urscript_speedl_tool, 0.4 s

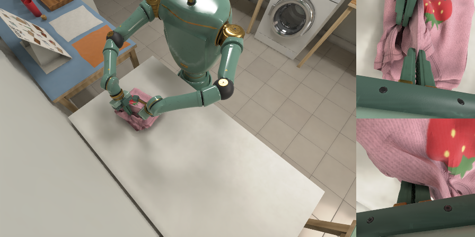R -298 882 446, 25 91 -32, 60 11 79, 2. L -209 826 429, -50 81 31, 57 4 82, 4. Base. Camera 948, -2 91 42, 100 2 0

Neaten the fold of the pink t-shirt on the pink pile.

speedl(in_tool([-0.002, 0.006, 0.006, 0.00, 0.00, -0.01]), a=5) # right
rq_move(205) # right
speedl(in_tool([0.018, -0.006, -0.023, 0.00, 0.00, 0.00]), a=5) # left
rq_move(255) # left
set_base([0.000, 0.000, 0.000])
